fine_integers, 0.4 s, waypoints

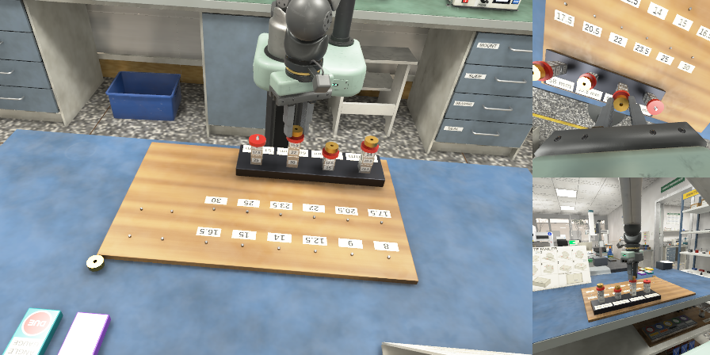R 500 13 129, 0 0 -100, 42 -91 0, 25. Base. Camera 1186 -27 579, -76 -2 -65, -6 100 5
50032,1277,12881,-30677,-6684,-80,2533,0,0,0

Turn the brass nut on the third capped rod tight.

49990,1191,12887,-30805,-6088,-84,4033,1,6,0
